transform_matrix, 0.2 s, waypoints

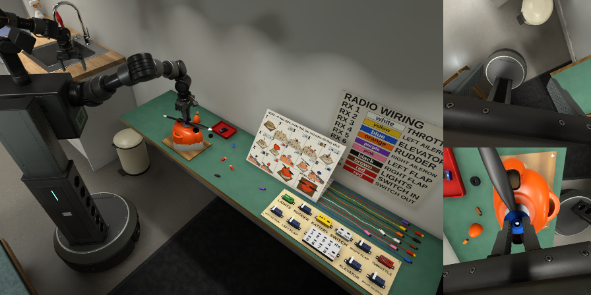R 95 -698 178, 0 0 -100, -78 62 0, 19. L 484 -41 289, 0 0 -100, 0 -100 0, 110. Base. Camera -1130 -772 1113, 72 -7 -69, -9 -100 0
right matrix: -0.621 -0.783 -0.002 0.095 -0.783 0.621 0.004 -0.698 -0.002 0.004 -1.000 0.178; gripper: 0.019
left matrix: 1.000 0.000 -0.001 0.484 0.000 -1.000 0.001 -0.041 -0.001 -0.001 -1.000 0.289; gripper: 0.110
base: 0.000 0.000 0.000

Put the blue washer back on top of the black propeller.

right matrix: -0.614 -0.789 0.001 0.095 -0.789 0.614 -0.002 -0.697 0.001 -0.002 -1.000 0.169; gripper: 0.015
